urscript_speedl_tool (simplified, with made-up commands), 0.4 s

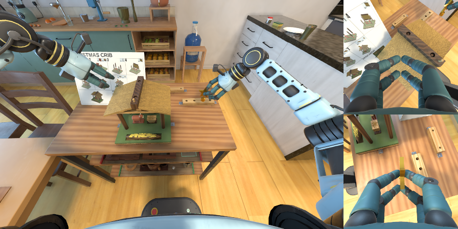R 179 379 443, -53 84 12, 23 0 97, 2, tips 19 -7 131, 19 12 131, -19 4 130, -19 -6 130. L -240 254 378, 40 81 43, 73 1 -69, 0, tips 19 8 130, 19 -8 129, -19 -8 129, -19 9 129. Base. Head -2 50. Camera 539, 0 77 64, 100 0 0

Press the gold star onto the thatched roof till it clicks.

right: speedl(in_tool([0.179, -0.061, -0.121, 0.05, 0.01, -0.12]), a=5)
right: rq_move(255)
right: set_thumb([0.000, 0.000, 0.000])
right: set_index([0.000, 0.000, 0.000])
right: set_middle([0.000, 0.000, 0.000])
right: set_ring([0.000, 0.000, 0.000])
left: speedl(in_tool([0.171, 0.012, 0.135, -0.31, -0.09, 0.42]), a=5)
left: rq_move(243)
left: set_thumb([0.000, 0.013, 0.006])
left: set_index([0.000, -0.021, 0.008])
left: set_middle([0.000, -0.018, 0.008])
left: set_ring([0.000, 0.015, 0.010])
set_base([0.000, 0.000, 0.000])
set_head([0.00, 0.00])
